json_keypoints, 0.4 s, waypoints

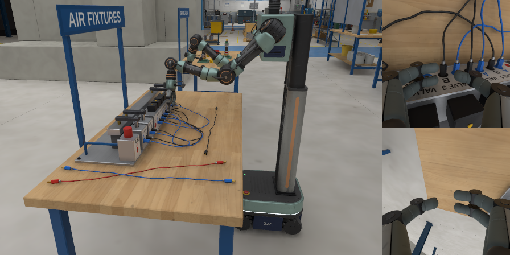R 599 -248 181, 32 -24 -92, -9 96 -28, 23, tips 0 -21 130, 12 19 131, -12 20 131. L 614 259 76, 0 29 -96, 2 96 29, 23, tips 0 21 130, 12 -19 131, -12 -20 131. Base. Camera 258 1860 584, 14 -92 -37, -99 -14 -1
{"right": {"points": [560.8, -219.8, 290.7, 601.1, -269.0, 186.6, 597.1, -227.6, 174.5], "thumb": [0.0, -21.0, 129.9], "index": [11.5, 19.2, 130.8], "middle": [-11.5, 19.7, 131.0]}, "left": {"points": [613.3, 224.4, 190.4, 614.2, 279.9, 81.9, 613.2, 238.7, 69.3], "thumb": [0.0, 20.8, 129.7], "index": [11.5, -19.2, 130.7], "middle": [-11.5, -19.7, 130.7]}, "base": [0.0, 0.0, 0.000]}

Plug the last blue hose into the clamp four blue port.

{"right": {"points": [560.5, -219.0, 291.1, 600.7, -268.3, 187.0, 596.7, -226.9, 174.9], "thumb": [0.0, -20.9, 129.9], "index": [11.5, 19.0, 130.7]}, "left": {"points": [548.6, 364.2, 259.1, 561.1, 407.7, 145.9, 571.9, 366.3, 139.5], "thumb": [0.0, 20.7, 129.7], "index": [11.5, -20.0, 130.6]}, "base": [-0.1, 0.0, 0.000]}
